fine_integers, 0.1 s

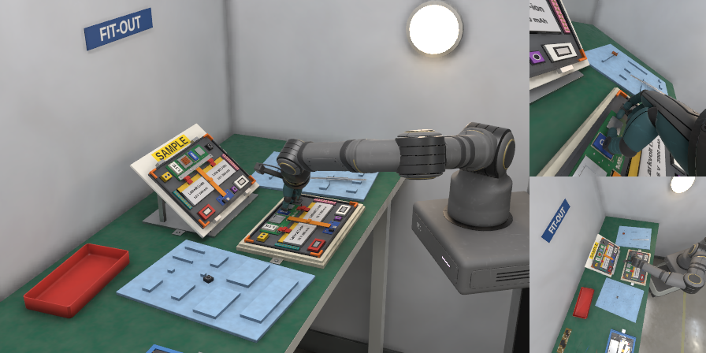R 453 -199 18, 21 -11 -97, -53 -85 -2, 11, tips 14 22 91, 15 54 92, 6 37 53. Base. Camera 716 1253 764, -13 -90 -41, -99 15 -3
45310,-19871,1844,29534,-8588,3670,1074,1437,2221,9103,1525,5368,9169,572,3741,5264,0,0,0

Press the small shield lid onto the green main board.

45214,-19923,2721,29530,-8597,3676,1549,1354,1968,9102,1424,5868,9169,571,3694,5337,9,12,1
